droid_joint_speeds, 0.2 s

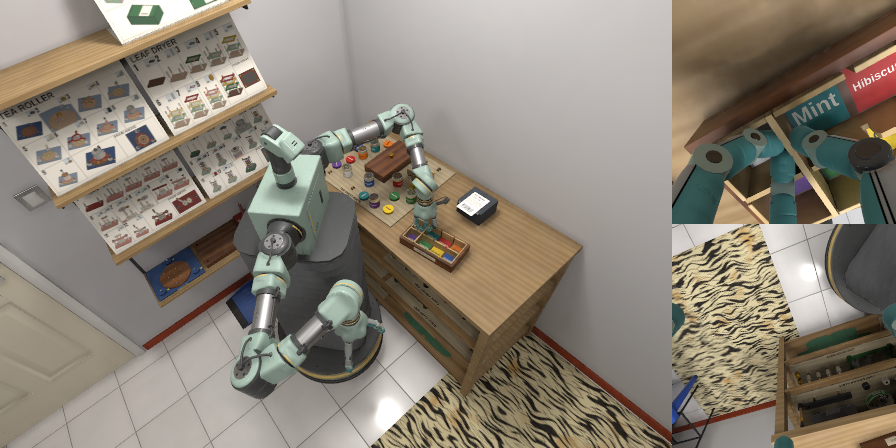R joints 92 85 -68 131 -125 137 87, 298 -400 259, 0 0 -100, 0 100 0, 142, tips 0 -82 147, 71 41 147, -71 41 147. L joints 95 41 -118 111 -118 73 21, 460 194 50, 4 -5 -100, 86 -50 6, 3, tips 0 13 146, 6 -5 147, -7 -5 146. Torso joints 350. Base. Camera 486 -814 1306, -24 60 -76, 97 21 -14

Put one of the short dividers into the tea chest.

[0.00, 0.00, 0.00, 0.00, 0.00, 0.00, 0.00, 0.00, 0.000, 0.000, 0.000, 0.000, 0.000, 0.000, 0.000, 0.000, 0.000, 0.00, 0.00, 0.00, 0.00, 0.00, 0.00, 0.00, 0.95, 0.000, 0.020, -0.002, 0.017, -0.007, -0.001, -0.017, -0.007, -0.001, 0.000, 0.000, 0.000, 0.00]
